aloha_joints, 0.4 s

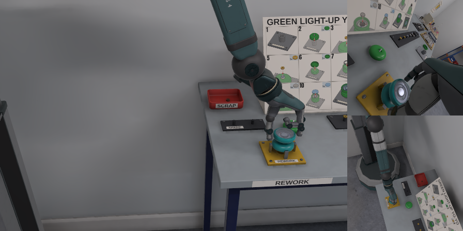R joints 8 92 66 -16 -11, 674 -75 66, 1 -12 -99, 100 2 1, 44, tips 15 6 124, 15 87 126, 6 44 74. Torso joints 938. Camera 263 -808 627, 14 83 -53, 98 -17 -2
[0.135, 1.614, 1.147, -0.281, -0.193, 0.46, 0.015, 0.006, 0.124, 0.015, 0.087, 0.126, 0.006, 0.044, 0.074, 0.938]

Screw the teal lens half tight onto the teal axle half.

[0.095, 1.646, 1.233, -0.591, -0.826, 0.46, 0.015, 0.006, 0.124, 0.015, 0.088, 0.126, 0.006, 0.043, 0.074, 0.938]
